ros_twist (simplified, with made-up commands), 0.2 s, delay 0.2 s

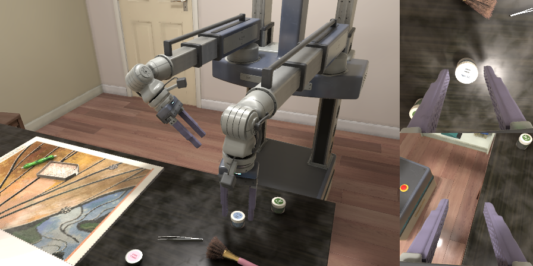R 610 -65 745, -20 64 -74, 95 30 0, 50. L 779 133 683, 0 0 -100, 24 -97 -1, 49. Camera 1317 359 1227, -75 -44 -49, -49 87 -4

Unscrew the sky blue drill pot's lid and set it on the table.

right_twist: {linear: {x: -0.001, y: 0.000, z: -0.002}, angular: {x: 0.00, y: 0.00, z: 0.00}}
right_gripper: {position: 0.050}
left_twist: {linear: {x: 0.000, y: 0.000, z: 0.000}, angular: {x: 0.00, y: 0.00, z: 0.00}}
left_gripper: {position: 0.049}
